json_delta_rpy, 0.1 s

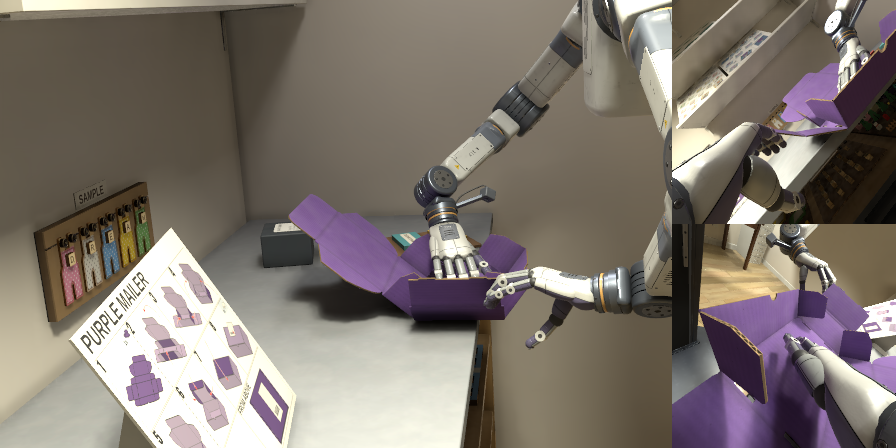R 360 -76 787, -7 3 -100, -26 97 4, 29, tips 55 104 74, 26 143 97, 4 153 102, -18 147 96, -40 123 85. L 262 230 842, 71 -5 -71, -66 30 -69, 70, tips 15 -5 125, 21 -90 126, 4 -89 126, -12 -92 122, -28 -95 107. Base. Camera 248 1558 1335, 21 -95 -23, -98 -19 -8

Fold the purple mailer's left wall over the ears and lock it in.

{"right": {"grip": 0.15}, "left": {"position": {"x": 4.2, "y": -6.9, "z": 8.7}, "rotation": {"roll": 1.8, "pitch": 0.2, "yaw": -1.7}, "grip": 0.79, "thumb": {"thumb_x": 0.1, "thumb_y": -1.4, "thumb_z": -0.1}, "index": {"index_x": 0.0, "index_y": 1.4, "index_z": -0.1}, "ring": {"ring_x": 0.0, "ring_y": 1.5, "ring_z": 0.1}, "little": {"little_x": -0.1, "little_y": 1.5, "little_z": 0.4}}}
